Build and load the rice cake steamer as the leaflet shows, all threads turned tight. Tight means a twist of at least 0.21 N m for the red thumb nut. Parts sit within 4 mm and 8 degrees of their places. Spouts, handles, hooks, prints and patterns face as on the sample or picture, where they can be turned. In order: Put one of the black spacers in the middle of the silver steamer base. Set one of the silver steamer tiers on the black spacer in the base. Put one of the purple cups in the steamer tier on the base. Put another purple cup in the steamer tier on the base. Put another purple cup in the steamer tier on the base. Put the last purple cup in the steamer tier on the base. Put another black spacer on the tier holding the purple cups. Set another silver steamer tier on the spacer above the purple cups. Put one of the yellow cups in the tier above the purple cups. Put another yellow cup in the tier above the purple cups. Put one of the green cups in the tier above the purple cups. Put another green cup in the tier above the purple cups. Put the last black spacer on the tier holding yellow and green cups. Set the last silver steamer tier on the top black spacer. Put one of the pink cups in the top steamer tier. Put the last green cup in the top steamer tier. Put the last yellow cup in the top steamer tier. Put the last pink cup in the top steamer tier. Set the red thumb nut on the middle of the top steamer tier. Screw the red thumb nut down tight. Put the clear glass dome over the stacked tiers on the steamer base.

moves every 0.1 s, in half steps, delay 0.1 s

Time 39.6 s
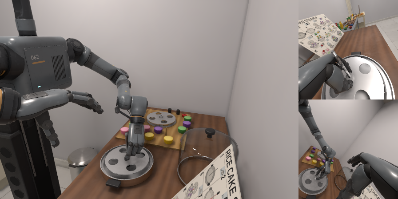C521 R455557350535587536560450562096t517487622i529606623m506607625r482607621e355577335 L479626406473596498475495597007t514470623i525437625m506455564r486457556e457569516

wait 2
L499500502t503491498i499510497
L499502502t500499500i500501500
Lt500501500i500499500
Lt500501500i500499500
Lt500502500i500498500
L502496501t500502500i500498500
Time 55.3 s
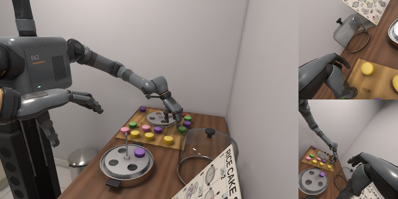C521 R455557350535587536560450562096t517487622i529606623m506607625r482607621e355577335 L538616464509599505430502572039t517491623i527416625m506456575r487460566e450560538

L570498580504496495500
L568498581504496495500
L566496577502498494500
L563498574
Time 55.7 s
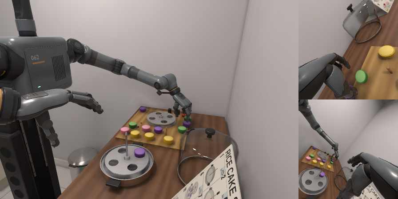C521 R455557350535587536560450562096t517487622i529606623m506607625r482607621e355577335 L553616482511599508429503570039t517491623i527416625m506456575r487460566e453556536

L550506558503498497500
L531518535
L514522515
L505512507
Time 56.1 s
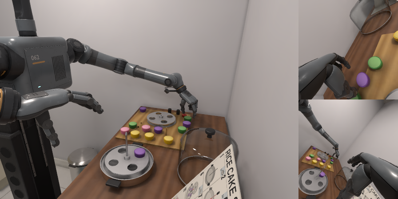C521 R455557350535587536560450562096t517487622i529606623m506607625r482607621e355577335 L563618492513599509428503570039t517491623i527416625m506456575r487460566e456556532

hold
hold
hold
hold
